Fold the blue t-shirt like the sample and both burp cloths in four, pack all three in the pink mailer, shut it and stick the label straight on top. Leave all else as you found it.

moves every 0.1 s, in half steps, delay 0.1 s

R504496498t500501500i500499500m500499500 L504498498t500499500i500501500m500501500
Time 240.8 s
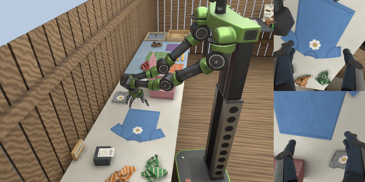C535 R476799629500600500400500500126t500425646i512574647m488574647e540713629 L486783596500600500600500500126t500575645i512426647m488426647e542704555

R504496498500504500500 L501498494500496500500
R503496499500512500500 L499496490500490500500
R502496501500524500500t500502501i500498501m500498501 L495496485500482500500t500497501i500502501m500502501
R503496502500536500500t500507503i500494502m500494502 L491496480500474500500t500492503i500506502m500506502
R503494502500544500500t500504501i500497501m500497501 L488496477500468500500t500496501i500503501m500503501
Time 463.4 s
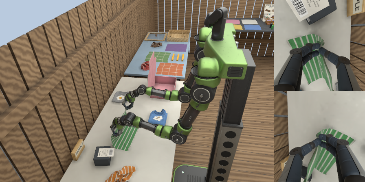C535 R456801611466594509594533512000t500496641i512506644m488506645e575756587 L437801536466594509424467555000t500506642i512494644m488493644e547755486

R467518508498500499500 L467518508
R481510505 L481510505
R492502502
hold
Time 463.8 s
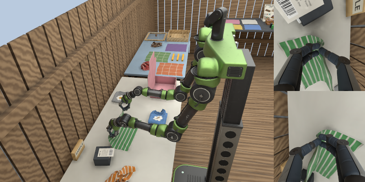C535 R451804613467594508594532511000t500496641i512506644m488506645e570754588 L431804537467594509423468555000t500506642i512494644m488493644e543753487

hold
hold
hold
hold
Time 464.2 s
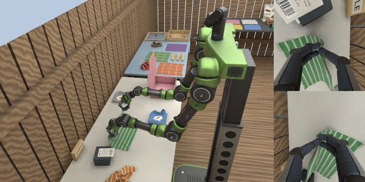C535 R451804613467594508594532511000t500496641i512506644m488506645e570754588 L431804537466594509423467555000t500506642i512494644m488493644e543753487

hold
R496504500 L492504502
R491508499500502500500 L479512504
R487516502 L468520506
R486520501 L461528507
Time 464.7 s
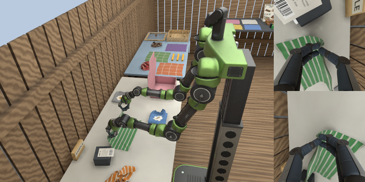C535 R449806613467594508594532511000t500496641i512506644m488506645e568753589 L428806538466594509423467555000t500506642i512494644m488493644e540752488

R489524498500502500500 L466530505
R495522497 L477526503
R506518494500502500500 L495522497499500497500
R520516491499502497500 L511518493
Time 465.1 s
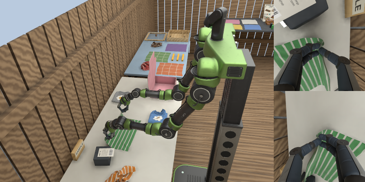C535 R447810613467594508594532510000t500496641i512506644m488506645e566752589 L424811538467594509423468555000t500506642i512494644m488493644e535749490

R536514487499502495500 L528514489499500495500
R547512484497502493500 L539512486499500495500
R553514483497502493500 L547512484498500492500
R554514481497502493500 L547512484498500492500
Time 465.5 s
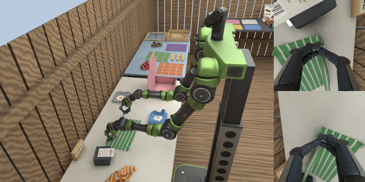C535 R454812611470595508595529508000t500496641i512506644m488506645e571754587 L429814536470595508422471556000t500506642i512494644m488493644e538751489

R551516482498502492500 L545514483498500492500
R548516482497502489500 L543514484498498492500
R545516483497502489500 L543514484497498489500
R544516485497502489500 L542514485497498489500
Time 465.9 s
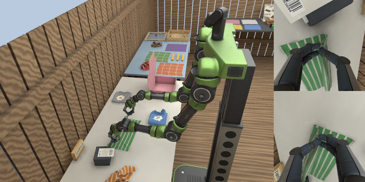C535 R462815608475597506597524507000t500496641i512506644m488506645e577756586 L436816534475597507420475555000t500506642i512494644m488493644e543753487

R544516485496502491500 L544516485497498489500
R544516485496502491500 L544516485497498489500
R544518485497502489500 L542516485497498489500
R544520485497502489500 L542518485497498489500
